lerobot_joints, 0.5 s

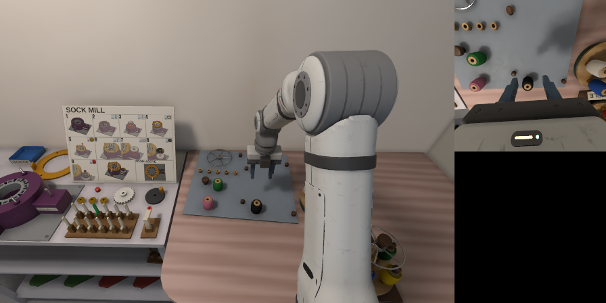R joints -5 26 108 -1 46 5, 558 45 137, -1 -1 -100, 1 -100 1, 52. Torso joints 481. Base. Camera 8 152 721, 76 2 -65, 3 -100 0
{"j1.pos": -5.4, "j2.pos": 26.4, "j3.pos": 108.2, "j4.pos": -0.5, "j5.pos": 46.0, "j6.pos": 5.4, "grip.pos": 47, "t1.pos": 481.0, "forward.pos": 0.0, "left.pos": 0.0, "turn_left.pos": 0.0}

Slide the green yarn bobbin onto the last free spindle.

{"j1.pos": -16.8, "j2.pos": 34.9, "j3.pos": 99.2, "j4.pos": 0.0, "j5.pos": 46.2, "j6.pos": 16.5, "grip.pos": 47, "t1.pos": 481.0, "forward.pos": 0.0, "left.pos": 0.0, "turn_left.pos": 0.0}
